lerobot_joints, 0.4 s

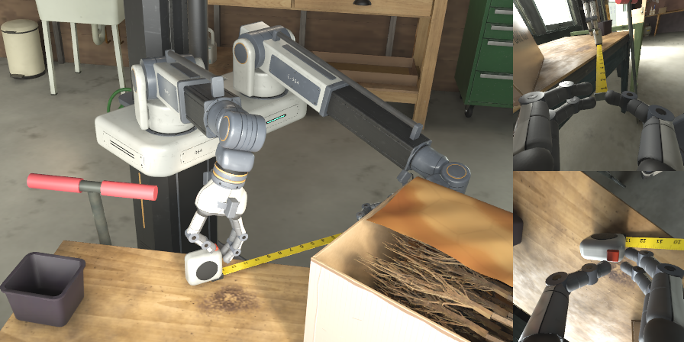R joints 24 102 135 -17 -99 -99, 529 -456 975, -9 -28 -96, 30 91 -29, 18, tips 0 8 129, 12 45 146, -12 41 147. L joints -4 79 249 75 -100 -26, 636 -107 918, -29 -93 -21, -92 33 -21, 13, tips 0 17 130, 12 -16 129, -12 -10 132. Torso joints 589. Camera 1199 -1005 1665, -61 61 -51, 70 71 2
{"right_j1.pos": 23.6, "right_j2.pos": 101.5, "right_j3.pos": 135.3, "right_j4.pos": -17.0, "right_j5.pos": -99.2, "right_j6.pos": -98.7, "right_grip.pos": 14, "right_thumb_x.pos": 0.0, "right_thumb_y.pos": 7.8, "right_thumb_z.pos": 129.4, "right_index_x.pos": 11.5, "right_index_y.pos": 45.1, "right_index_z.pos": 146.5, "right_middle_x.pos": -11.5, "right_middle_y.pos": 40.6, "right_middle_z.pos": 147.0, "left_j1.pos": -4.2, "left_j2.pos": 78.9, "left_j3.pos": 249.3, "left_j4.pos": 75.4, "left_j5.pos": -100.0, "left_j6.pos": -26.3, "left_grip.pos": 10, "left_thumb_x.pos": 0.0, "left_thumb_y.pos": 17.0, "left_thumb_z.pos": 129.7, "left_index_x.pos": 11.5, "left_index_y.pos": -15.6, "left_index_z.pos": 129.1, "left_middle_x.pos": -11.5, "left_middle_y.pos": -10.4, "left_middle_z.pos": 131.7, "t1.pos": 589.1}

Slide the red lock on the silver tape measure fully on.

{"right_j1.pos": 23.3, "right_j2.pos": 102.2, "right_j3.pos": 135.5, "right_j4.pos": -17.2, "right_j5.pos": -99.9, "right_j6.pos": -98.7, "right_grip.pos": 36, "right_thumb_x.pos": 0.0, "right_thumb_y.pos": -19.0, "right_thumb_z.pos": 141.1, "right_index_x.pos": 11.5, "right_index_y.pos": 58.6, "right_index_z.pos": 146.5, "right_middle_x.pos": -11.5, "right_middle_y.pos": 55.1, "right_middle_z.pos": 147.0, "left_j1.pos": -3.5, "left_j2.pos": 78.8, "left_j3.pos": 250.8, "left_j4.pos": 75.8, "left_j5.pos": -100.7, "left_j6.pos": -27.0, "left_grip.pos": 30, "left_thumb_x.pos": 0.0, "left_thumb_y.pos": 28.1, "left_thumb_z.pos": 131.0, "left_index_x.pos": 11.5, "left_index_y.pos": -25.6, "left_index_z.pos": 130.4, "left_middle_x.pos": -11.5, "left_middle_y.pos": -26.9, "left_middle_z.pos": 131.2, "t1.pos": 589.1}
